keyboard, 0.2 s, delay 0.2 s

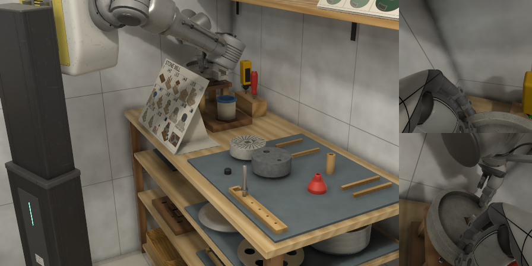R -3 490 1939, 0 100 1, 21 -1 98, 6, tips 16 38 134, 26 60 135, 10 61 135, -11 46 60. L 47 492 2118, 27 96 -11, -38 0 -93, 7, tips 16 -37 134, 26 -60 135, 7 -59 134, -11 -47 60. Base. Camera 1520, -1 37 93, 100 3 0

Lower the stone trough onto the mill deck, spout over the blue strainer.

R> d1 f4 x6 thumb 1 0 -1 index 0 2 1 L> a1 f5 s1 x7 middle 0 0 1
